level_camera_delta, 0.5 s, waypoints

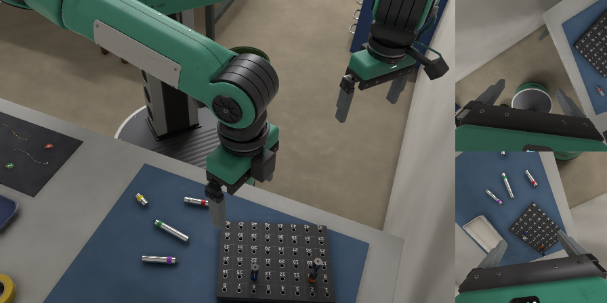R 34 557 399, 5 100 -4, 63 0 77, 110. L 271 550 605, 0 100 0, -90 0 -44, 110. Camera 729, 1 75 66, 100 -1 0

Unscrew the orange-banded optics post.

R587542455504622489500 L500500500
